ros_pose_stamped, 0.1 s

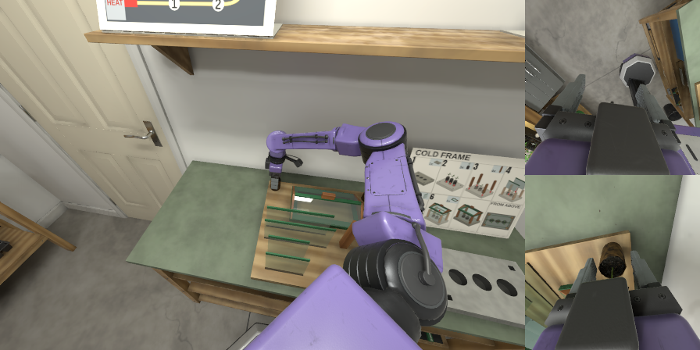R 531 -434 70, 0 0 -100, 68 -73 0, 64. L 400 441 380, 0 0 -100, 0 -100 0, 94. Base. Head -37 46. Camera 115 -48 686, 56 -42 -72, -60 -80 0
right_pose: {position: {x: 0.5307, y: -0.4337, z: 0.0702}, orientation: {x: -0.931, y: -0.366, z: 0.002, w: 0.001}}
right_gripper: {position: 0.0640}
left_pose: {position: {x: 0.4000, y: 0.4409, z: 0.3802}, orientation: {x: 1.000, y: 0.000, z: 0.000, w: 0.000}}
left_gripper: {position: 0.0940}
base: {forward: 0.0000, left: 0.0000, turn_left: 0.000}
head: {pan: -0.644, tilt: 0.800}

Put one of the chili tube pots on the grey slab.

right_pose: {position: {x: 0.5308, y: -0.4337, z: 0.0699}, orientation: {x: -0.931, y: -0.366, z: 0.002, w: 0.001}}
right_gripper: {position: 0.0400}
left_pose: {position: {x: 0.4001, y: 0.4410, z: 0.3803}, orientation: {x: 1.000, y: 0.000, z: 0.000, w: 0.000}}
base: {forward: 0.0001, left: 0.0000, turn_left: 0.000}
